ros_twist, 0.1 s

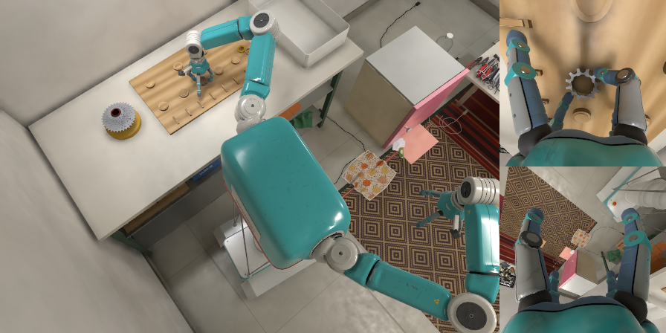R 376 -304 282, 0 0 -100, 0 100 0, 126, tips 0 -73 123, 72 0 123, 0 72 123, -72 0 123. L 21 659 36, -4 -5 -100, -84 54 0, 47, tips 0 30 123, 88 0 115, 0 -31 123, -87 0 115. Base. Camera -237 -268 1332, 17 33 -93, 87 -49 -1

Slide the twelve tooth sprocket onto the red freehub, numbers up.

right_twist: {linear: {x: 0.000, y: 0.000, z: 0.000}, angular: {x: 0.00, y: 0.00, z: 0.00}}
right_gripper: {position: 0.126}
right_thumb: {thumb_x: 0.000, thumb_y: 0.000, thumb_z: 0.000}
right_index: {index_x: 0.000, index_y: 0.000, index_z: 0.000}
right_middle: {middle_x: 0.000, middle_y: 0.000, middle_z: 0.000}
right_ring: {ring_x: 0.000, ring_y: 0.000, ring_z: 0.000}
left_twist: {linear: {x: 0.004, y: 0.009, z: -0.005}, angular: {x: 0.00, y: 0.00, z: 0.00}}
left_gripper: {position: 0.033}
left_thumb: {thumb_x: 0.000, thumb_y: 0.000, thumb_z: 0.000}
left_index: {index_x: 0.000, index_y: 0.000, index_z: 0.000}
left_middle: {middle_x: 0.000, middle_y: 0.000, middle_z: 0.000}
left_ring: {ring_x: 0.000, ring_y: 0.000, ring_z: 0.000}
cmd_vel: {linear: {x: 0.000, y: 0.000}, angular: {z: 0.00}}
